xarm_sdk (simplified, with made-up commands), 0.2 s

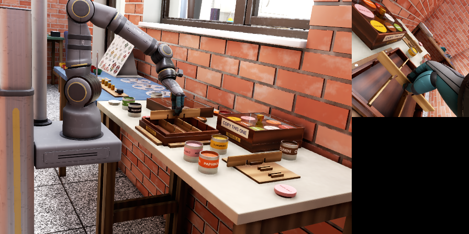R 344 -149 871, 1 -4 -100, 3 -100 4, 0, tips 13 33 104, 18 46 105, 4 46 105. Base. Camera -254 -1258 1175, 46 85 -25, 89 -45 9
arm.set_servo_cartesian([344.0, -149.1, 871.0, 177.8, -0.4, 1.7])
arm.set_gripper_position(2)
arm.move_thumb(13.4, 32.9, 104.3)
arm.move_index(18.0, 45.9, 105.0)
arm.move_middle(3.8, 45.5, 105.3)
base.move(0.0, 0.0, 0.0)

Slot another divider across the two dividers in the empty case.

arm.set_servo_cartesian([343.4, -147.4, 866.9, 177.4, 1.6, 2.2])
arm.set_gripper_position(0)
arm.move_thumb(14.9, 45.2, 100.6)
arm.move_index(17.5, 39.7, 102.8)
arm.move_middle(3.8, 40.7, 103.7)
